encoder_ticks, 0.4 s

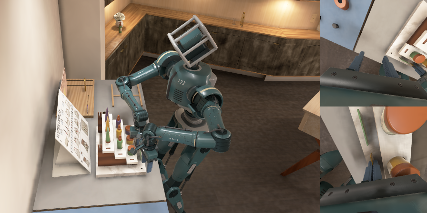R joints 70 4 -93 96 69 -88 18, 344 70 19, 0 0 -100, 97 -25 0, 2. L joints 110 69 -113 109 95 -84 38, 418 342 149, 0 0 -100, 0 -100 0, 54. Torso joints 438. Base. Camera 860 1216 1188, -39 -72 -58, -91 41 10
2844,2093,990,3144,2837,1047,2251,2,3296,2836,767,3293,3130,1094,2484,54,438,0,0,2048

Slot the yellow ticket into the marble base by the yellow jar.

2843,2093,990,3141,2836,1048,2249,10,3297,2836,767,3293,3130,1094,2484,54,438,0,0,2048
